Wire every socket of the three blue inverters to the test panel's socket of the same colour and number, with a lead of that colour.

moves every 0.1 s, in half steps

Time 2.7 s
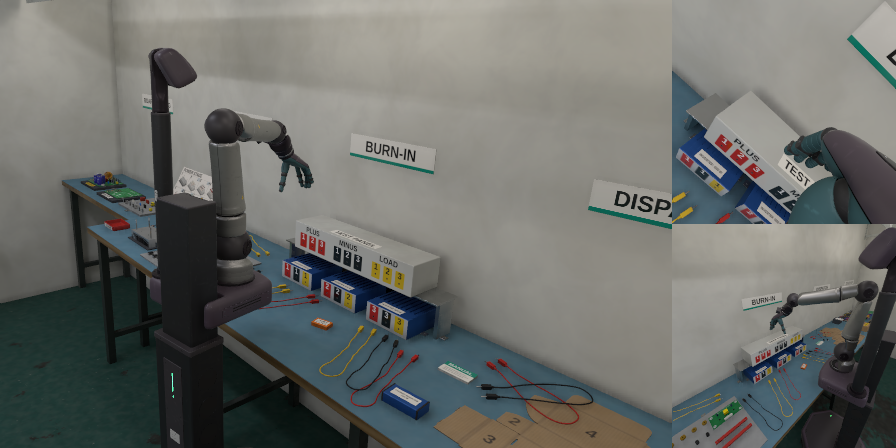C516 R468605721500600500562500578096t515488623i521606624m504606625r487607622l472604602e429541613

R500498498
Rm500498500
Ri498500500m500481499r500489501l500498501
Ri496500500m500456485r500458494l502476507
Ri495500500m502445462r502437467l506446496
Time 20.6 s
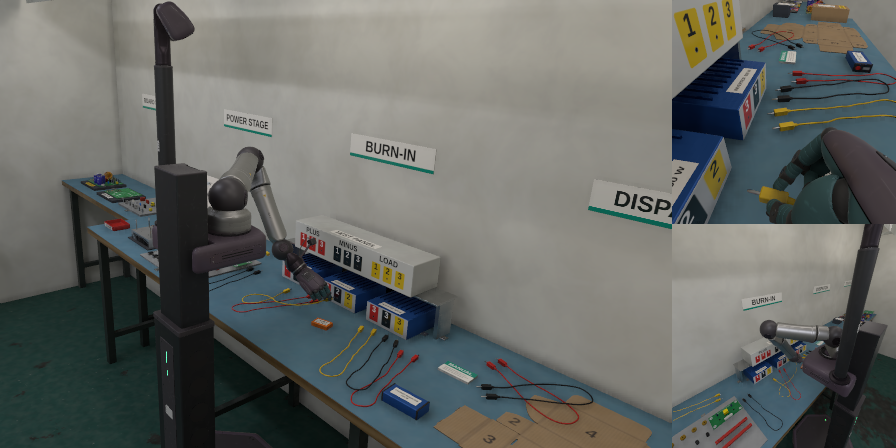C516 R506699688544584531558500418001t516535624i518557625m506545563r490543556l478542551e428585730

R559550485
R549542512e536542500
R537526524
R525512520
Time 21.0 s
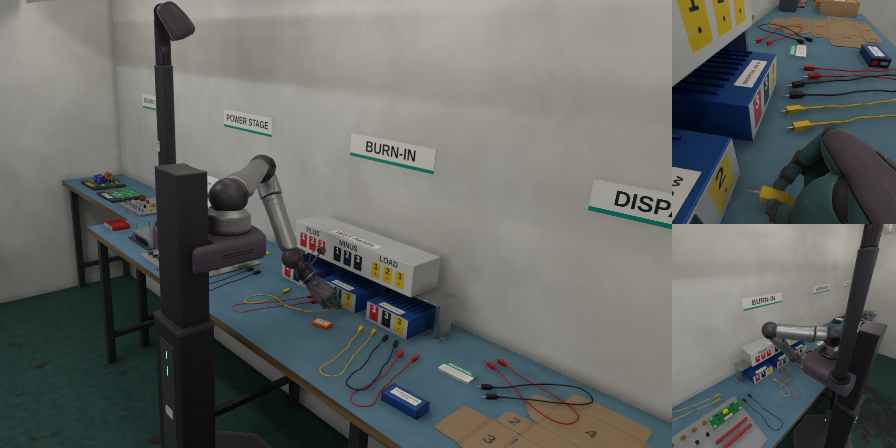C516 R514706690543584532559501419001t517535624i518557625m506545563r490543556l478542551e439592730

hold
R508500503
hold
R500500498
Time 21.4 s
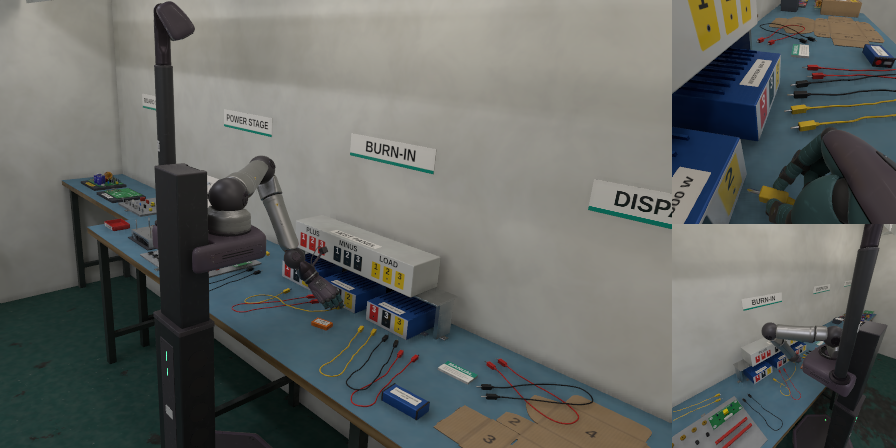C516 R515706691544584532559501419001t517535624i518557625m506545563r490543556l478542551e438593730

hold
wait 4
R500498498500498500500
R504498503500494500500
R507498505498490500500
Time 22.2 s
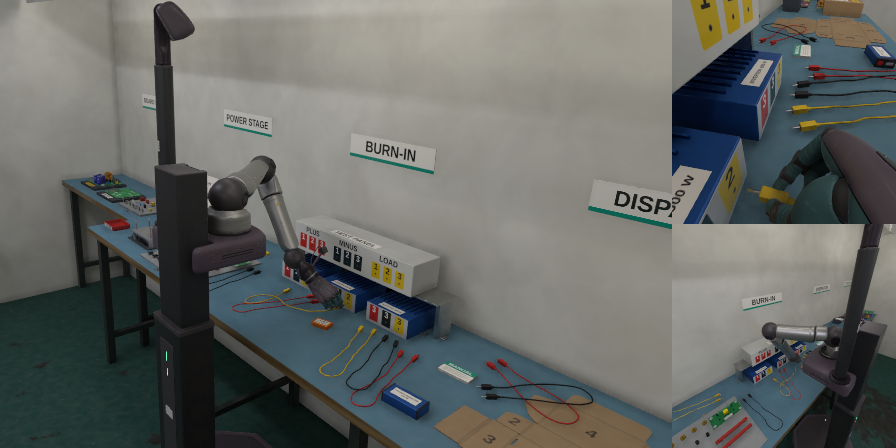C516 R515706691543584533560501420001t517535624i518557625m506545563r490543556l478542551e439592730

R509500508498488500500
R507500507498488500500
hold
R502498500
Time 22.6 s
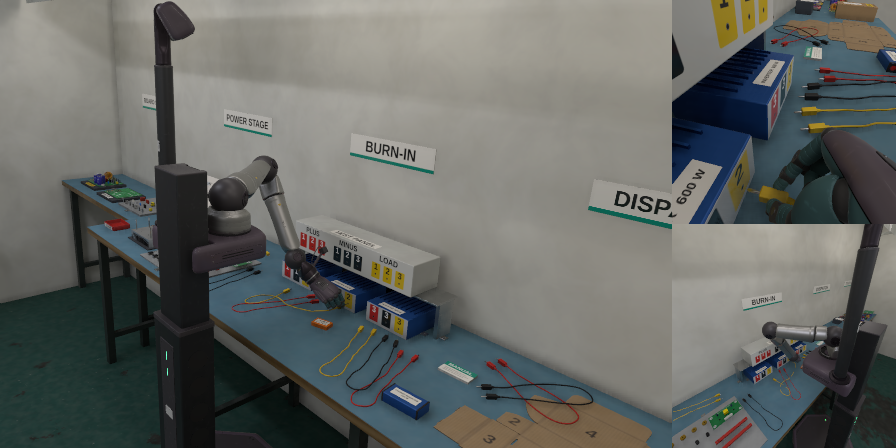C516 R516706693541585534565500424001t517535624i518557625m506545563r490543556l478542551e441592730

R502498498500498500500
hold
hold
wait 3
R500500498502500500500
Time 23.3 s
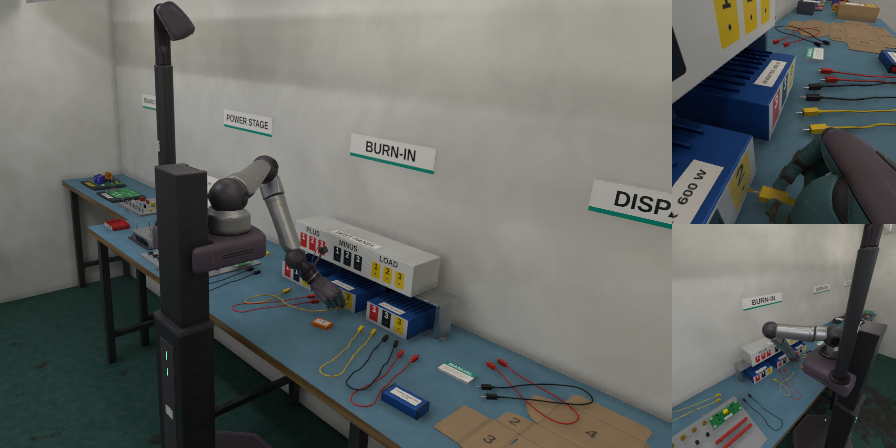C516 R517706693541585534565499424001t517535624i518557625m506545563r490543556l478542551e441592730

hold
R504498501
R506498503
R507498505t503516494
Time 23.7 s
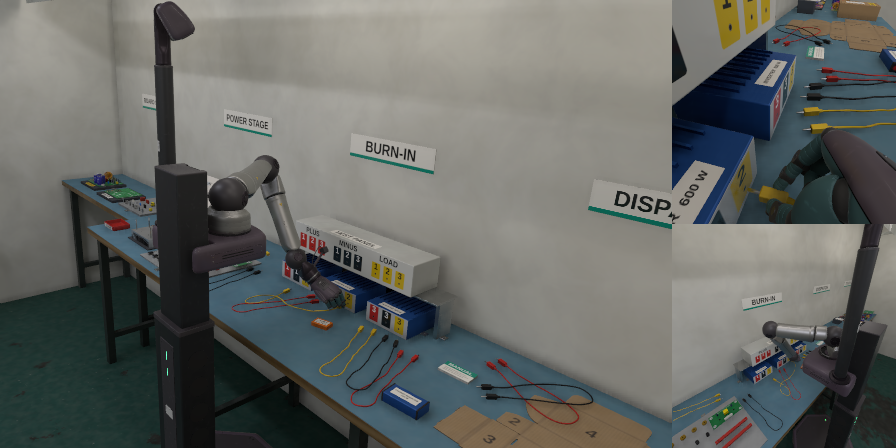C516 R517706693541584535565500424001t517535624i518557625m506545563r490543556l478542551e442592729

R509500506
R509500506
R509500506
R507498505
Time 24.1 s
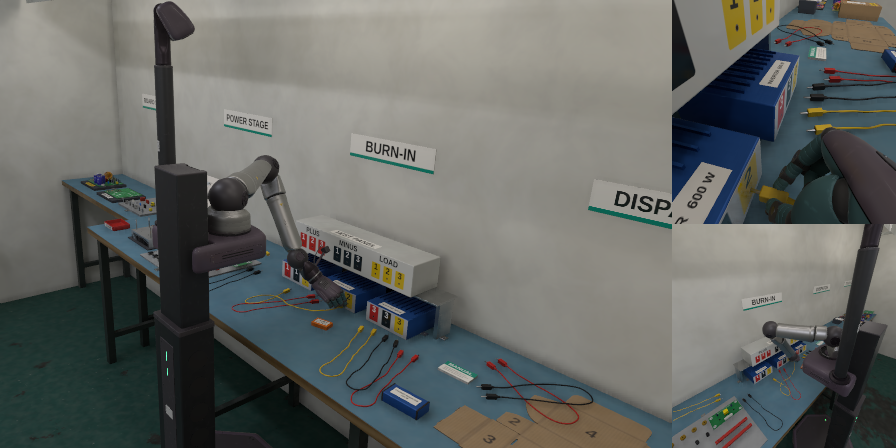C516 R518706694541584535565500424001t517535624i517557626m506545563r490543556l478542551e442592729

R507498505
hold
R505500505
hold
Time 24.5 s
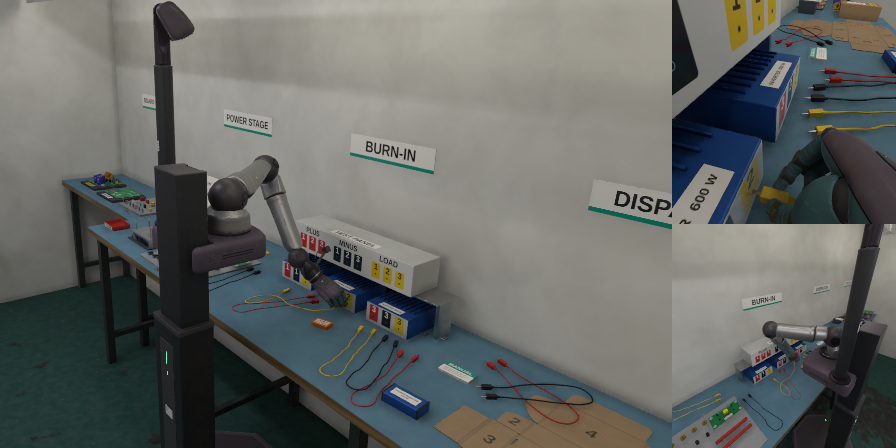C516 R519706694541585535565500424001t516535624i517558626m506545563r490543556l478542551e442592729

hold
Rt505519493i502480491
R505500505t506529487i505470485
R507500507502502500500t506532485i506468483
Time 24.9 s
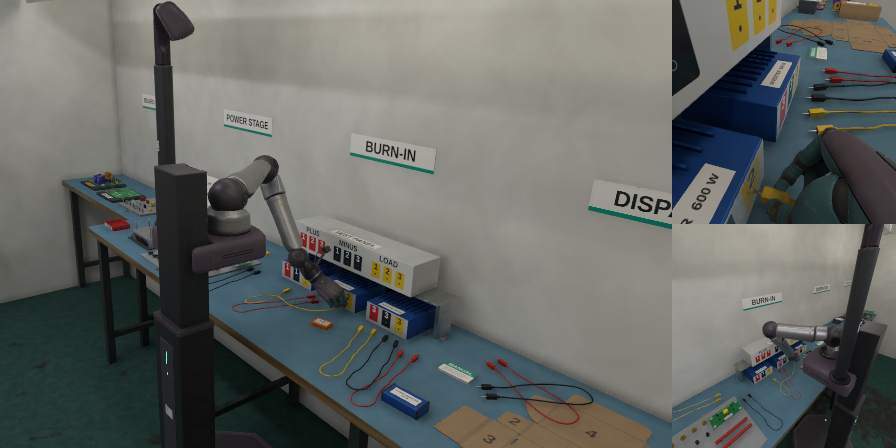C516 R519706695541585535565500424000t516535624i516557625m506545563r490543556l478542551e442592729

R507500507502504500500
R507500509t506533484
R507498509500506500500
R510498512
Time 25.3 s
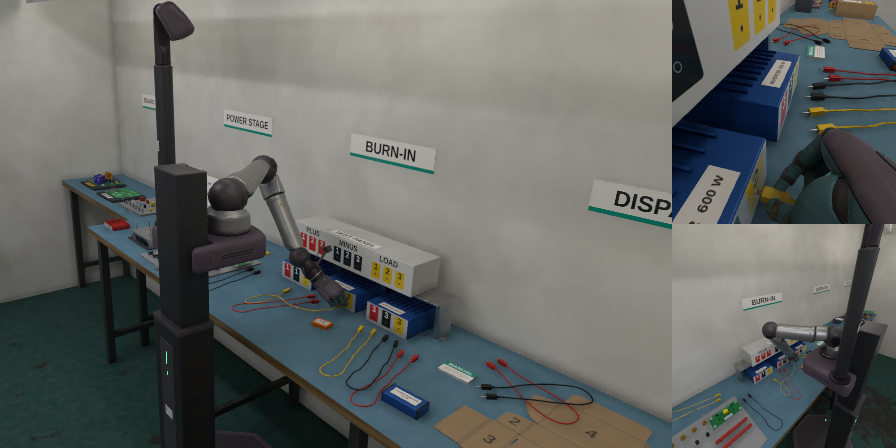C516 R520706696541585534563500422000t516536624i516557625m506545563r490543556l478542551e440592730

R512498512500506498500
R512500514500506498500
R512500516502506498500
R512500514
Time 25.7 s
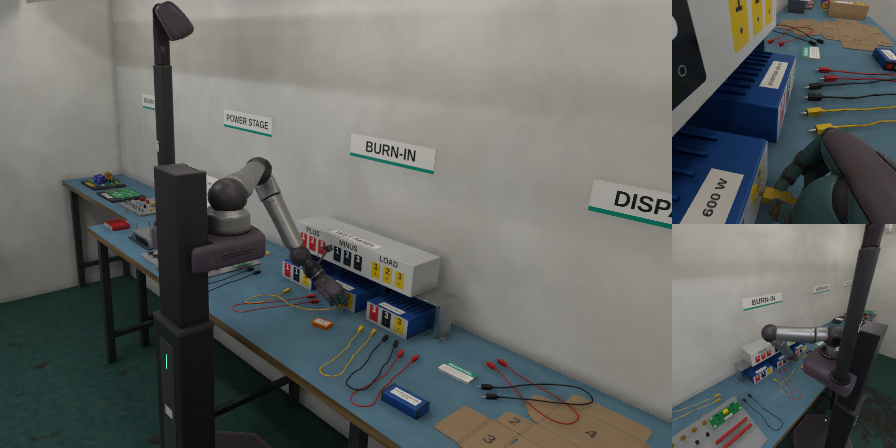C516 R520706696543585532560500420000t514537623i516558625m506545563r490543556l478542551e436594731

hold
hold
R505502505t507524490i505474488
R498500500t502508498i501491497
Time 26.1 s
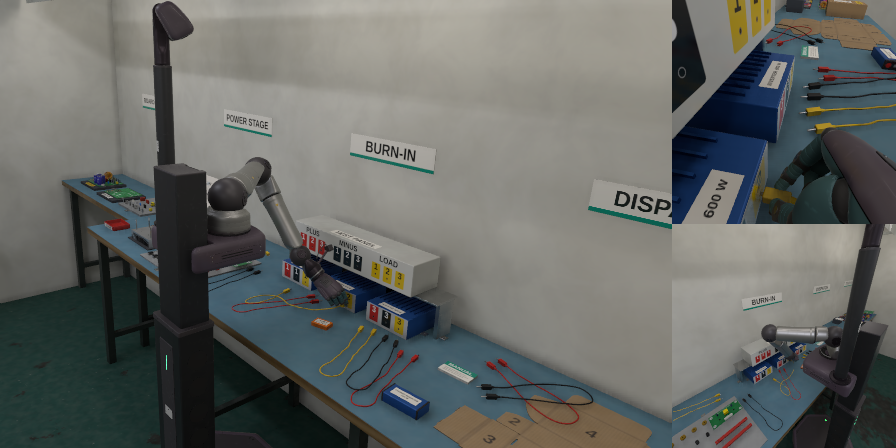C516 R520706696543585532559500419000t514536623i516558626m506545563r490543556l478542551e435594731

R496502499t500499500i500501500
R496502497t500497500i500503500
R492506489500492498500t500495500i500504500
R483508479503486496500
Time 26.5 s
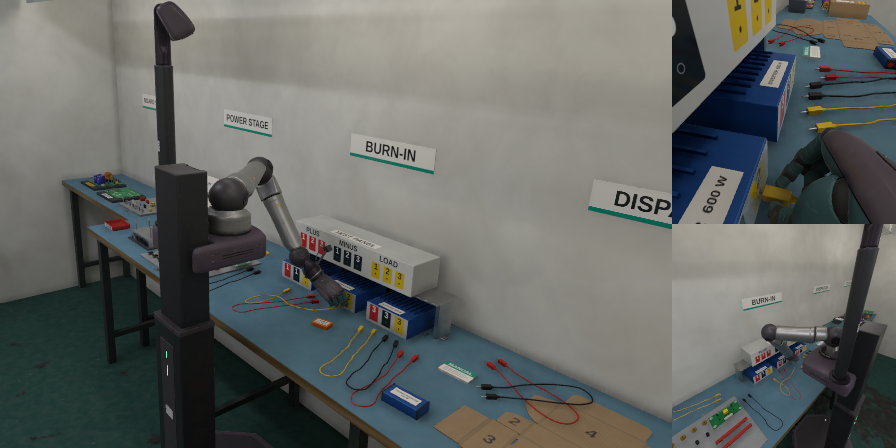C516 R519706696543584533561500421006t514533624i516562626m506545563r490543556l478542551e436594731

R479510470505480495500t500498500
R478510474507480495500t500499500m500498503r500498504l500499501
R483508481505484497500t501499501m500498505r500499503l501498505
R489504490m500499507r500498507l500499504
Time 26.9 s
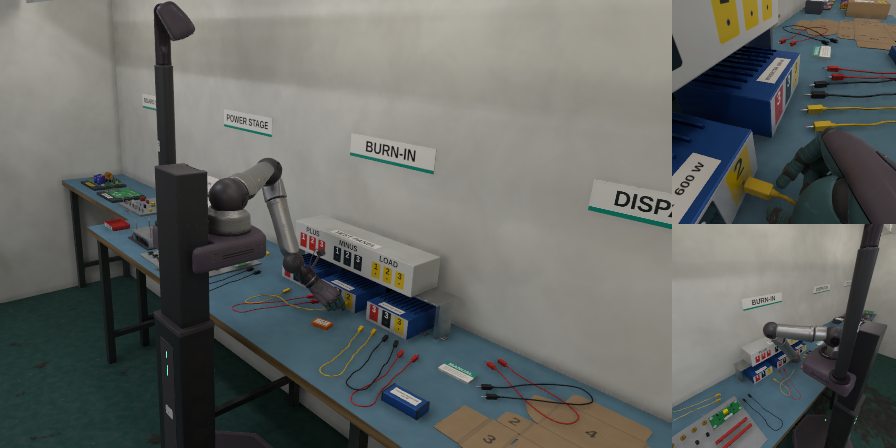C516 R516708693541582539569500428008t514531624i516564626m506543567r490542559l479540554e445594729

Rr500500504l500499503
Rm500500503r500500504l500500502
Rm500500502r500500502
Rm500500502r500500502l500500502
Rt500505500i500493500m500501504r500499503l501499503
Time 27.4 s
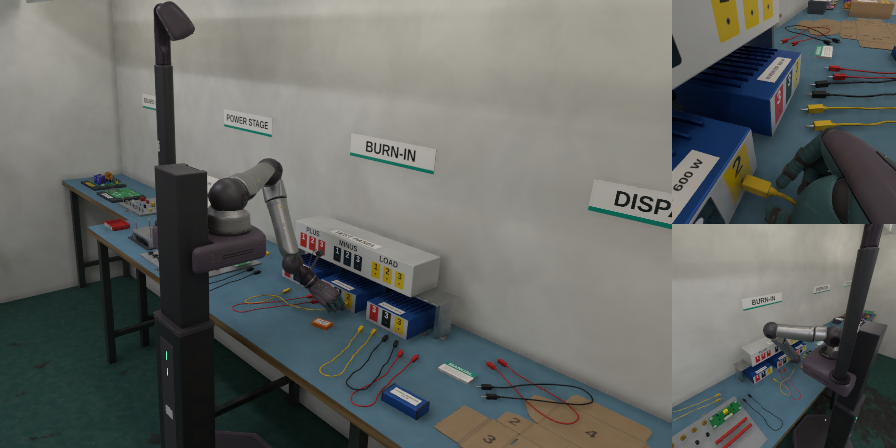C516 R516708692541582540570500428008t515530625i516563626m506543572r490541564l478540557e445594729

Rr500499502
R498498500t500505500i500493500
Rt500505500i501492499
Rt500505500
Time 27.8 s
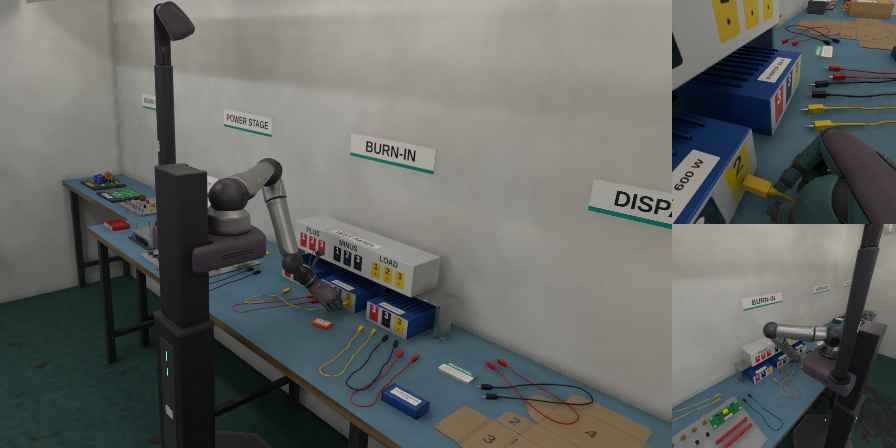C516 R515708693541582540569500428000t515537625i516555626m506544575r490540566l479539559e445594729

Rt500505500i500497500
Rt500505500
Rt500504498i501494498
R502498500t501510497i502487496m500500498r500500498l500501499
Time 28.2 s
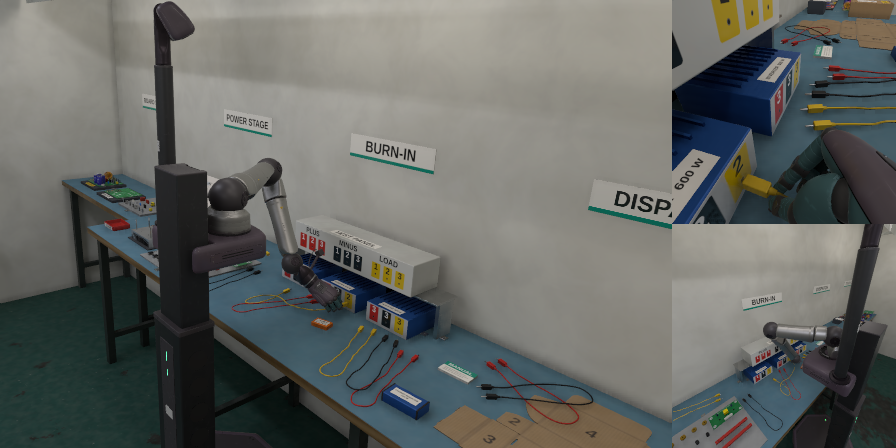C516 R515708693541582540570500428000t515539625i516555626m506544575r490540566l479539559e445594729

R508498503t502512496i503485495m500500497r500500497l501500497
R511498508t501512496m500500497
R514498514t502514495i503483494m500500497r500500497l501500497
R515498519502500498500t502516494i503481493m500500497r500500497
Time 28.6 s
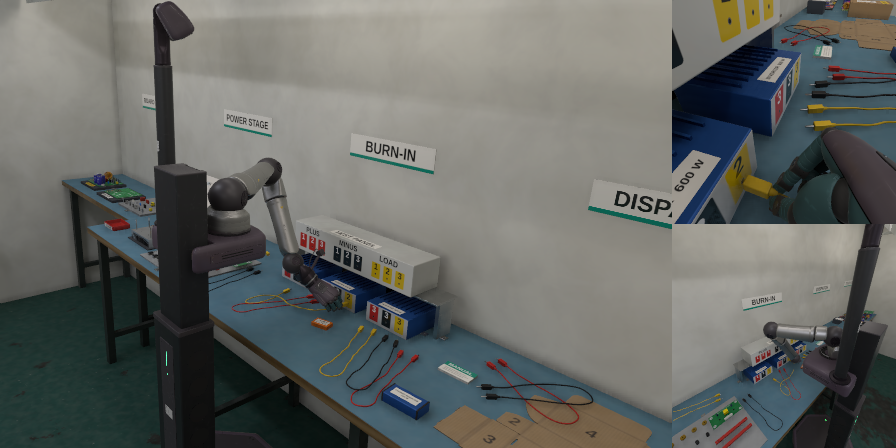C516 R516708693541583539569500428000t514540625i517553626m506544571r490540562l479539556e445594729

R519496523t503518493i503479491m500500497l500500498
R520496526t503521491i504477490m500500497r500500497l500500498
R523496530t504523490i505476489m500500497l500500498
R523496530i505474488m500500497r500501497l500501498
